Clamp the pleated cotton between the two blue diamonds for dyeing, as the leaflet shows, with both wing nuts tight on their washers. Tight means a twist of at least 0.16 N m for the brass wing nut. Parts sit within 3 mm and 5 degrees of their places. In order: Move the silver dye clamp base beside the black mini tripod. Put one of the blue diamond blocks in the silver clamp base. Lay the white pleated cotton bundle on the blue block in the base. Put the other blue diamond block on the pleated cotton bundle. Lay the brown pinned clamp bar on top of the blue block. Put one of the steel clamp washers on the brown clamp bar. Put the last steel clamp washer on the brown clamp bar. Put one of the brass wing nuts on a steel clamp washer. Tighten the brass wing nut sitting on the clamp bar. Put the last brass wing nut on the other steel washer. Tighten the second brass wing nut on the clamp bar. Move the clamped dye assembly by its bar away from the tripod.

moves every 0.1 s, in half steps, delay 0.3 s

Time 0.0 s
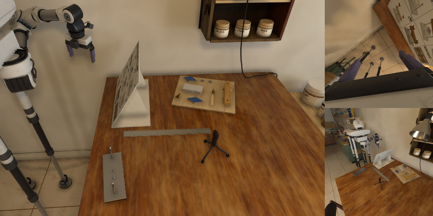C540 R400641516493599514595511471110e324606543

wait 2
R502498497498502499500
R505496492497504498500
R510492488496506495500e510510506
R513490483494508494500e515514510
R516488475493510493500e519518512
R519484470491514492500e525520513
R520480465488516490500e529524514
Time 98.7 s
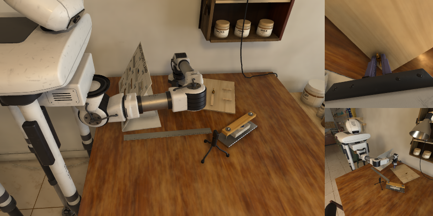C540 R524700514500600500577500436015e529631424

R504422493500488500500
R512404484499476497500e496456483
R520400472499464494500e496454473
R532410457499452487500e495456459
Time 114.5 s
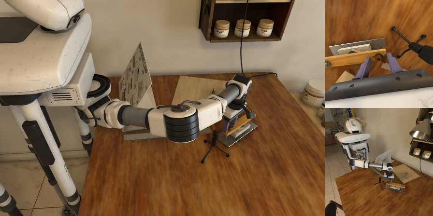C540 R574682433500600501432501426047e514611368

R501500498501388498500
R500500500501388498500
R500500500500388500500
R500500500501388498500
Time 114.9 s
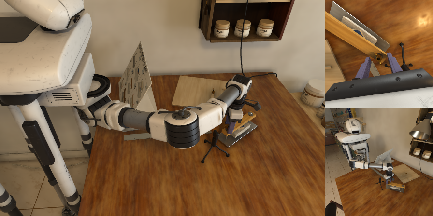C540 R575682433500600500504500400047e514615367

R500500500501390498500
R500500500501390498500
R500500500500388500500
R500500500500388500500
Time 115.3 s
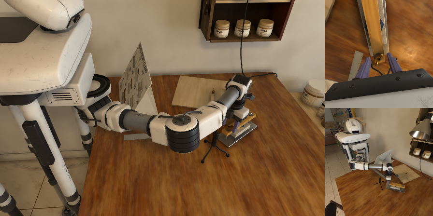C540 R574682433500600501574500432047e515619366

R500500500500388500500
R500500500501388498500
R502500501501388498500
R500500500501390498500
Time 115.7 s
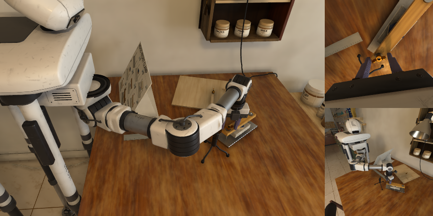C540 R574682433500600500600500504047e515622365

R500500500500390500500
R500500500500388500500
R502500501500388500500
R500500500501394498500
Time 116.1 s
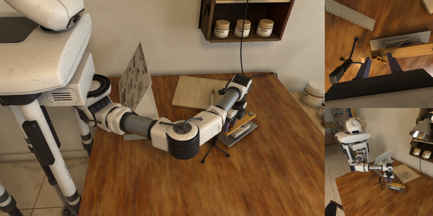C540 R574682433500600501568499573047e515625365

R500500500501428498500
R500500500500468500500
hold
R500500500500500500460
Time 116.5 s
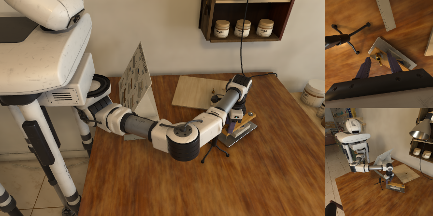C540 R574682433500600501500499600047e516627365

R498500499500502500460
R498500499500502500460
R500500500500500500460
hold
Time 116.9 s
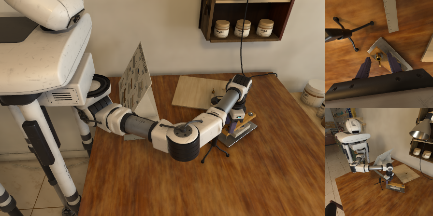C540 R575682433500600501493499600047e516627365

hold
hold
hold
hold
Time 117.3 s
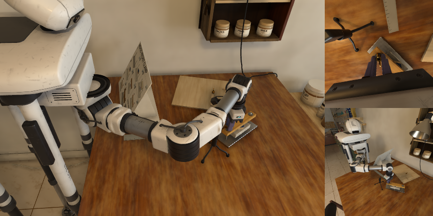C540 R574682433500600501493499600015e516627365

hold
R500500500500544500500
R500500500500590500500
R500500500499612502500
R500500500499614502500e502498504
R500500500499614502500
R500500500499614502500
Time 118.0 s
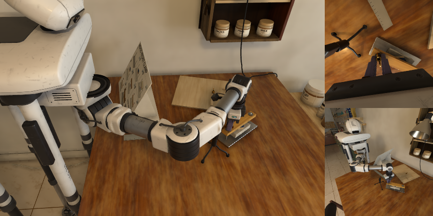C540 R574682433500600501541499591015e515626365

R500500500499614502500
R500500500499610502500
R500500500499584502500
R500500500499558502500
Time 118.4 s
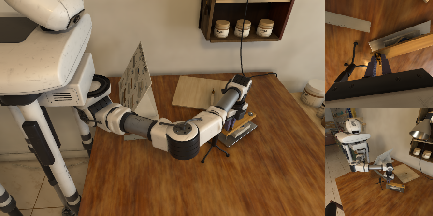C540 R574682433500600501590500543015e515625365

R500500500499542502500
R500500500500538500500
R500500500500536500500
R500500500499538502500
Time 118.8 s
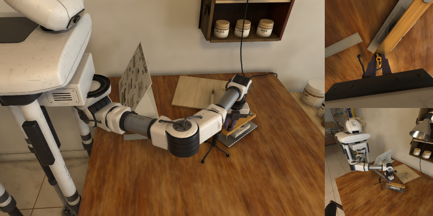C540 R574682433500600501599500490015e515623365

R500500500499538502500
R500500500500538500500
R500500500500538500500
R500500500500538500500
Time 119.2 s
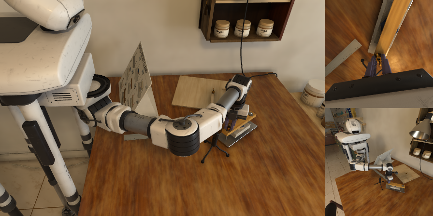C540 R574682433500600500592500461015e515621365

R500500500500536500500
R500500500500542500500
R500502500499568502500
R498502499499594502500
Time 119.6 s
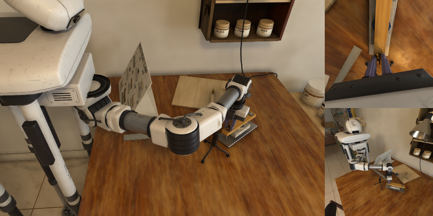C540 R575682433500600500580500440015e515621365

R498502499499610502500
R498502499499614502500
R498502499499614502500
R498502499499608502500
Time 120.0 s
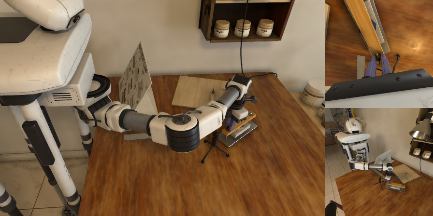C540 R575682433501600500540500408015e515619366

R498502499499584502500
R498502499499558502500
R498502499501542503500
R498502499501538503500
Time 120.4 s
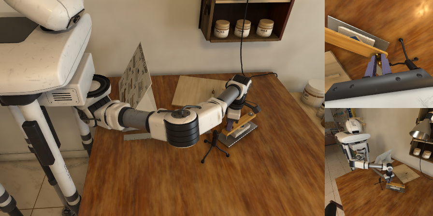C540 R575682433501600500465500406015e514615367

R498502499499538502500
R498502499500538500500
R498502499500536500500
R498502499499536502500
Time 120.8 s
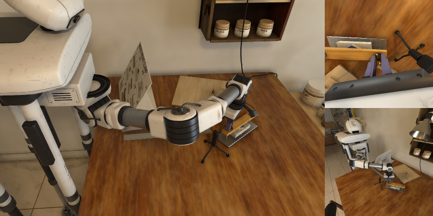C540 R575682433500600501435501424015e514612367

R498502499499538502500
R497502501499538502500
R498502499499538502500e500500500
R498502499499536502500
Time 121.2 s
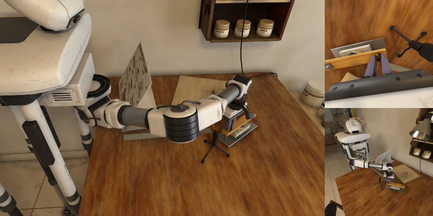C540 R575682433501600501419501441015e513611368

R498502499499536502500
R498502499499538502500
R497502501499538502500
R497502501499538502500
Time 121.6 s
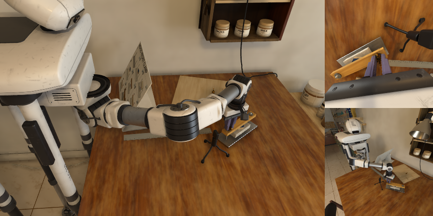C540 R575682433501600501406501467015e513610368

R497502501499538502500
R498502499499534502532
R498502499499522502500
hold
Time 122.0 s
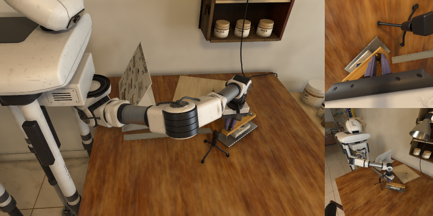C540 R575682433501600501400501491015e513608368

hold
hold
hold
hold
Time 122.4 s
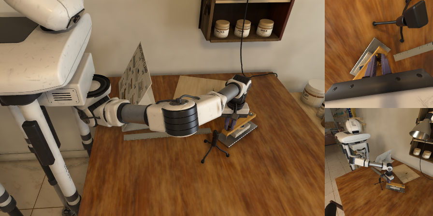C540 R574682433501600500400501504020e513607369

hold
R502500501500492500500
R502500501500456500500
R500500500500416500500
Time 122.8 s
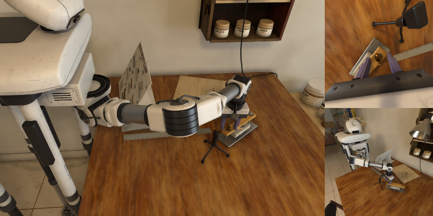C540 R574682433500600500400500504047e513607369

R500500500503394499500
R500500500503390499500
R500500500501388498500
R500500500500394500500
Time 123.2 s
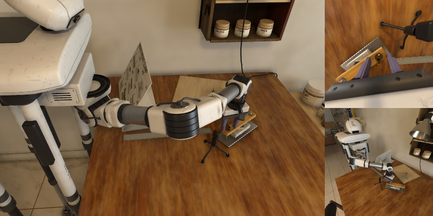C540 R574682433500600500410500457047e513610368

R500500500500418500500
R500500500500444500500
R500500500501460498500
R500500500501464498500
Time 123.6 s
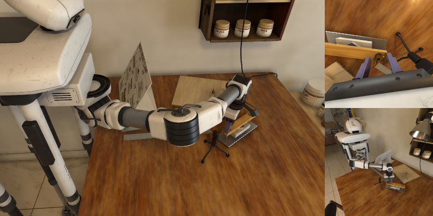C540 R574682433500600500455500411047e514614367

R500500500500464500500
R500500500500458500500
R500500500500434500500
R500500500501408498500
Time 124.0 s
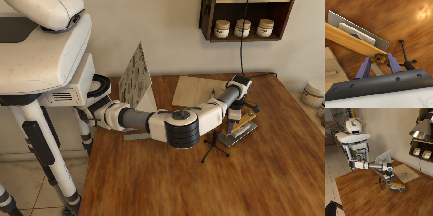C540 R574682433500600501486501401047e514616366

R500500500501392498500
R500500500501388498500
R500500500500388500500
R502500501500390500500
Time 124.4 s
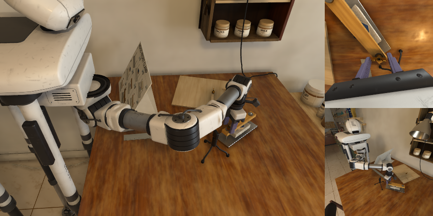C540 R574682433500600501534501406047e515618366

R502500501501390498500
R500500500501388498500
R498500499501388498500
R500500500500388500500
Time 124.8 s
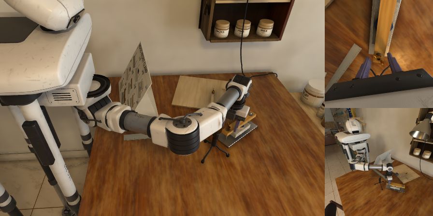C540 R575682433500600500594500466047e515622366

R500500500500388500500
R500500500501388498500
R500500500501390498500
R500500500500390500500
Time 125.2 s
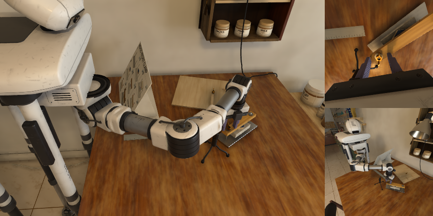C540 R574682433500600500594500534047e515624365

R502500501500388500500
R500500500501394498500
R500500500501432498500
hold
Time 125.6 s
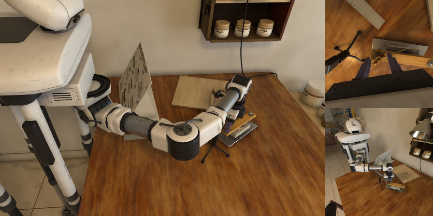C540 R574682433500600500533500594047e516626365

R500500500500496500500
R500500500500500500460
R500500500500500500460
R500500500500500500460
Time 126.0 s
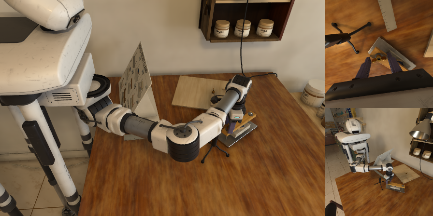C540 R574682433500600501503499600047e516627365

hold
R500500500500500500461
hold
hold
hold
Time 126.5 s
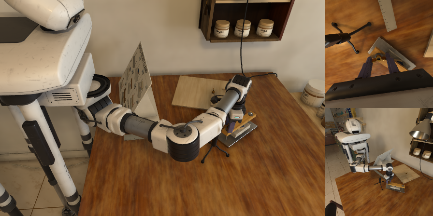C540 R574682433500600501503499600038e516627365

R500500500500544500500
R500500500499590502500
R500500500499614502500
R500500500499614502500
R500500500499614502500e498496499
R500500500499614502500
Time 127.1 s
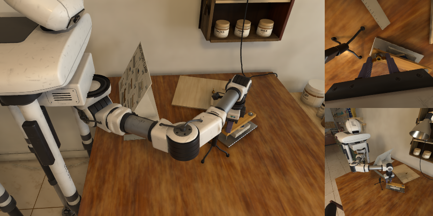C540 R574682433500600501551499586038e515626365

R500500500499614502500
R500500500499614502500
R500502500501614503500
R500502500501614503500
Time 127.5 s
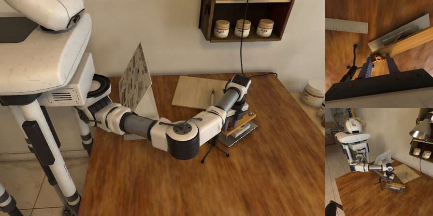C540 R574682433501600501594499533038e515625365

R500502500500614504500
R500502500500610504500
R500502500501584503500
R500502500502558501500
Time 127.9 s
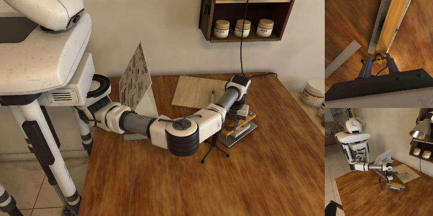C540 R575682433501600500589499455038e515622365

R500502500502542501500
R500502500502538501500
R500502500503536502500
R500502500503538502500
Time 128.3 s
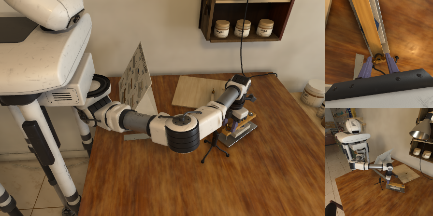C540 R574682433501600499553499415038e515619366

R500502500502538501500
R500502500502538501500
R500502500502538501500
R500502500502538501500
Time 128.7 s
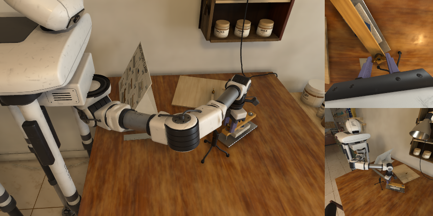C540 R574682433501600500529499404038e515618366

R500502500502536501500
R500502500502542501500
R500502500502568501500
R500502500502590501500
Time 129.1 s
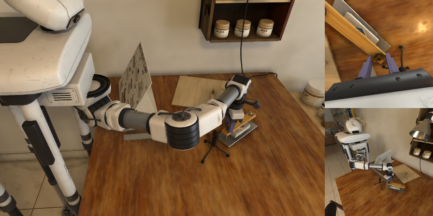C540 R574682433501600499503499400038e514617366

R500502500502580501500
R500502500502556501500
R500502500502542501500
R500502500502538501500
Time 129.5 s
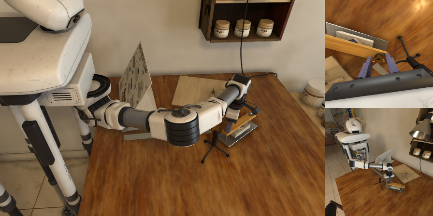C540 R574682433500600500450500413038e514614367

R500502500500538500500
R500502500500542500500
R500502500500566500500e499494502
R500502500500590500500
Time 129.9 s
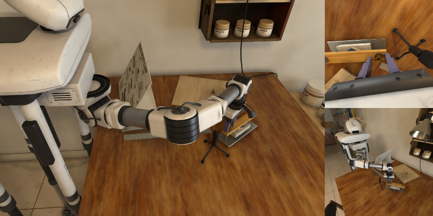C540 R575682433500600500428500431038e514612368

R498502499500580500500
R498502499499556502500
R498502499499542502500
R498502499500538500500
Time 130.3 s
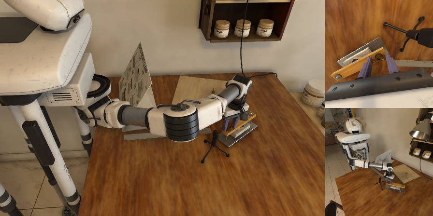C540 R575682433500600501404500471038e514611368

R498502499499538502500
R498502499499534502514
R498502499499522502509
hold
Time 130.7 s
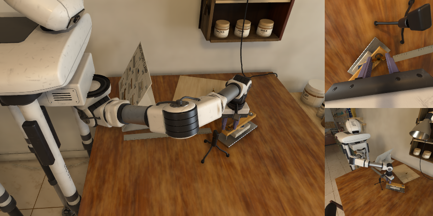C540 R575682433501600501400501501038e513608369

hold
hold
hold
R502500501500492500500
